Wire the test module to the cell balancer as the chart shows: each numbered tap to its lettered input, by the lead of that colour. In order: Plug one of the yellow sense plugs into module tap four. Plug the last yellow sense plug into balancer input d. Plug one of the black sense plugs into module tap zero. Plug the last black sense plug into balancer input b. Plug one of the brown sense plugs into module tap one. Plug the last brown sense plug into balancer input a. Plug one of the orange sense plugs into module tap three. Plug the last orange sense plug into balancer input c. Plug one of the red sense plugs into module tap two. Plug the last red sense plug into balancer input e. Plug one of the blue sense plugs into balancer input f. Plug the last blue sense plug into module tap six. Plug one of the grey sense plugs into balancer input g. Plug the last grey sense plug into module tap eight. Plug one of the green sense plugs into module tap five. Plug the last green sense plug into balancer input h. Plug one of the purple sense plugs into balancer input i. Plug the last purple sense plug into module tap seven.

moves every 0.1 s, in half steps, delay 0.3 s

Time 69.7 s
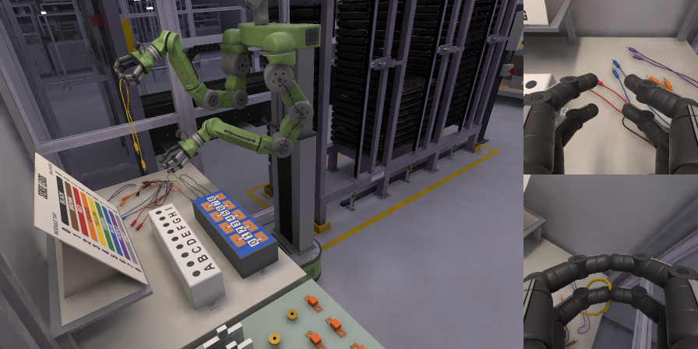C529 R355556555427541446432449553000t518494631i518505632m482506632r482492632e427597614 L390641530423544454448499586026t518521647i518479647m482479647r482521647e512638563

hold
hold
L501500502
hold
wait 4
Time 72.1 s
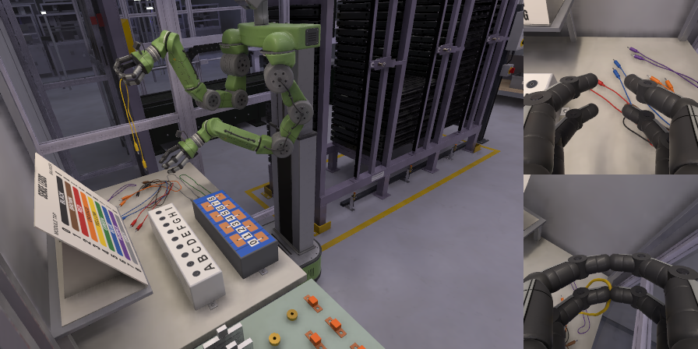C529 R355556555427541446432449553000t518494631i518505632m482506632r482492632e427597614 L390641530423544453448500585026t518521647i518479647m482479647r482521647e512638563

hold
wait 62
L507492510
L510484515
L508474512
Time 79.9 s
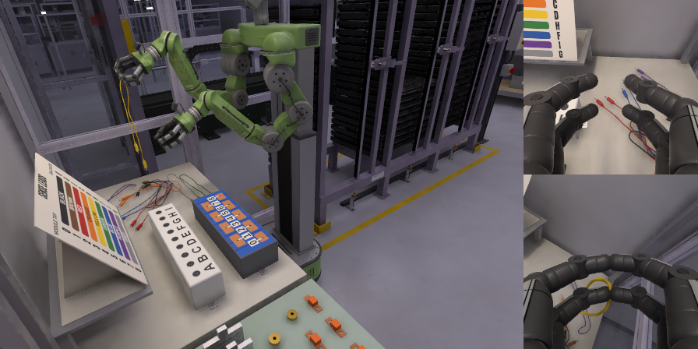C529 R355556554427541445432449552000t518494631i518505632m482506632r482492632e427598614 L395610522428545447441500581026t518521647i518479647m482479647r482521647e501631562

R558534440506476505500 L657466312508440490500
R566540430507474507500 L689478319510436490500
R570544425507472507500e526530485 L713490336513434491500
R573544423507470507500e522530482 L729506367515434490500
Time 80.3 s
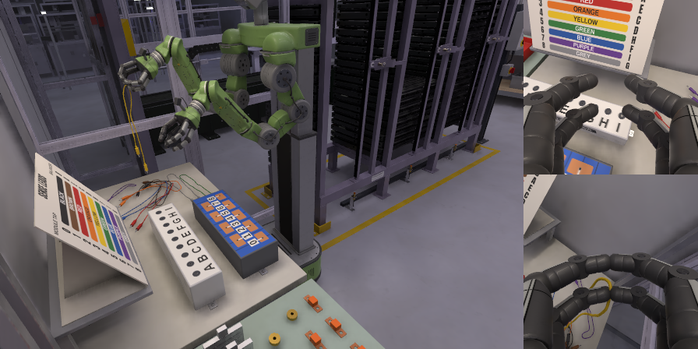C529 R365562544433541438428445541000t518494631i518505632m482505632r482492632e432602613 L420599482454552428416501554026t518521647i518479647m482479647r482521647e495623554

R573546423509470506500 L735518396516436491500
R571546424509470506500 L732532432517438493500
R571546427507472507500 L727546460519440496500
R567542432507472507500 L721560489522444497500
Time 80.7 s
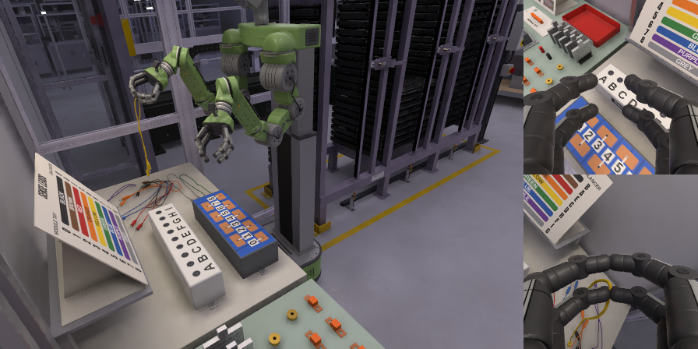C529 R378570529443542429425439525000t518494631i518505632m482505632r482492632e436607611 L460599455487560421402503519026t518521647i518479647m482479647r482521647e498619547

R560538439507474507500 L709566511523446499500
R545536457506478505500 L692572535523450501500
R531538474503484505500 L674578552525452505500
R513544501503488501500 L657594569525454507500
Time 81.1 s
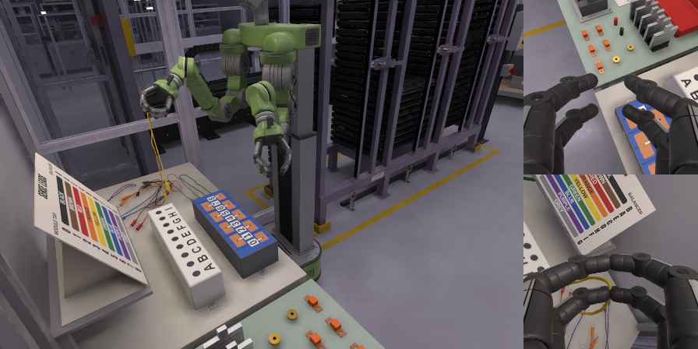C529 R394581511457544421425434504000t518494631i518505632m482505632r482492632e442611607 L512611448520573434403504476026t518521647i518479647m482479647r482521647e508619545

R498548528503492501500 L641612580524456510500
R479562558503496501500 L621640591524460513500
R464572578504500499500 L600660596525464515500
R455582594508502497500 L579682601524466517500
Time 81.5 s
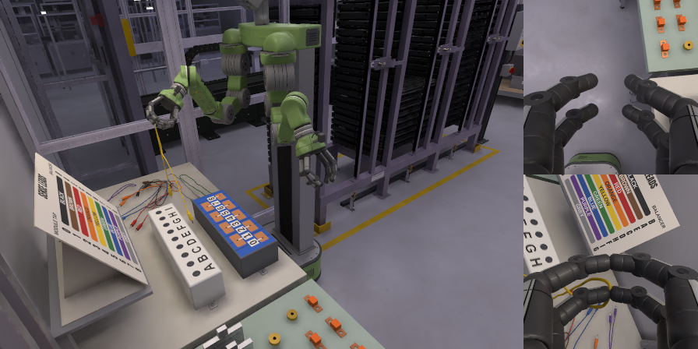C529 R398589508463546419426433496000t518494631i518505632m482505632r482492632e443614608 L542627459531583453413505451026t518521647i518479647m482479647r482521647e512621549

R449588603512502496500 L563694602522468521500
R448592608514502495500 L543700601520470522500
R448590608518502495500 L527700598519472524500
R448592608520502494500 L509696594518476526500
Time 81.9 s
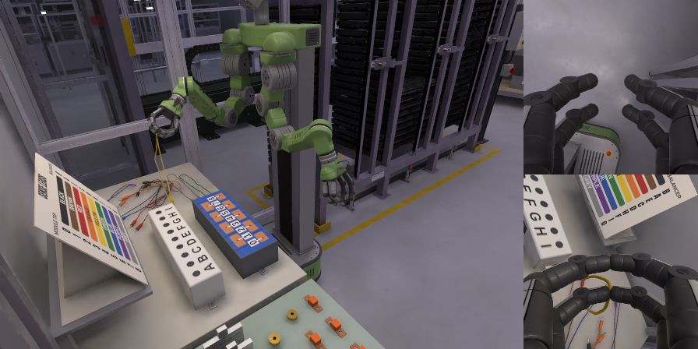C529 R390605525464549421426433493000t518494631i518505632m482505632r482492632e444623622 L562661479529592476427505432026t518521647i518479647m482479647r482521647e513629558

R447594607524502493500e509520538 L496686586515480526500e496520508
R448596604527502493500e501510516 L486660571511484524500e500524500
R450596600530502491500e501510519 L480632555509488520500e500516500
R453602598532504490500 L482594537505492514500
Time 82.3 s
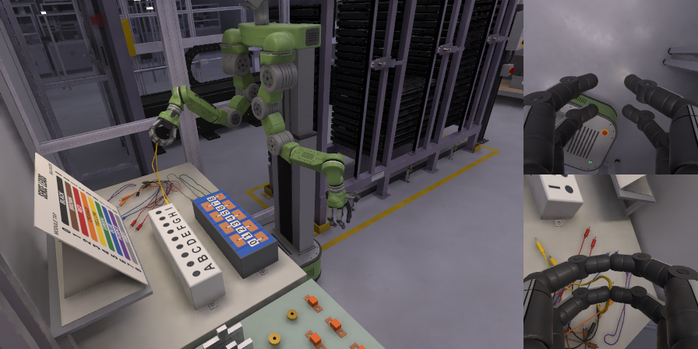C529 R378627550465562429423439484000t518494631i518505632m482505632r482492632e448630637 L566706500512599494441502419026t518521647i518479647m482479647r482521647e510637563

R454602592535504491500 L489558522503494508500
R456608588539504490500 L494528512
R459604582541504489500
R464600571543506488500
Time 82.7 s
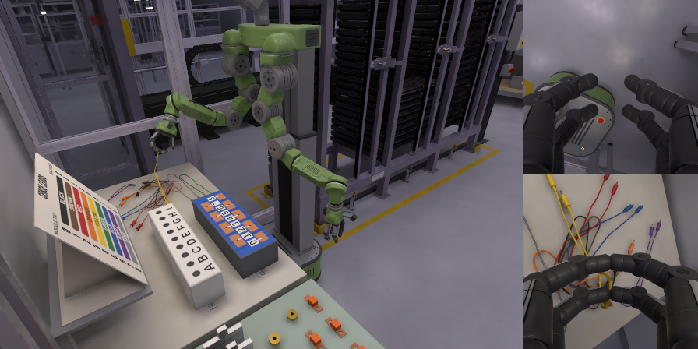C529 R370645568468576443419447475000t518494631i518505632m482505632r482492632e449631640 L563726508501600499447500415026t518521647i518479647m482479647r482521647e511640562

R470592562541506489500 L501500502498500501500
R476576550538504491500
R483560539533502492500
R488540525525502495500
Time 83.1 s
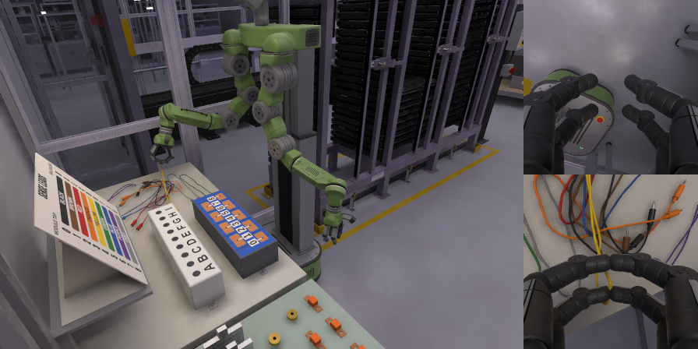C529 R361670586476592470414465463000t518494631i518505632m482505632r482492632e443632639 L562729509501600499447500415026t518521647i518479647m482479647r482521647e512641562

R494524516519502496500
R498510508
hold
hold
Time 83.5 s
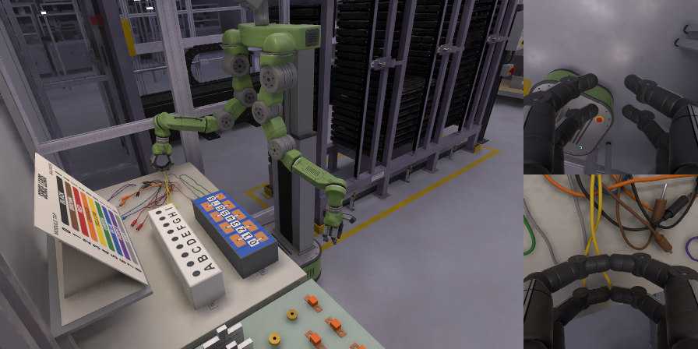C529 R359679593480597487412476459000t518494631i518505632m482505632r482492632e439632636 L562729509500600499447499415026t518521647i518479647m482479647r482521647e512641562

hold
hold
hold
Rt500500503i500496501m500496501r500505501
Rt500480515i500518515m500518515r500483514
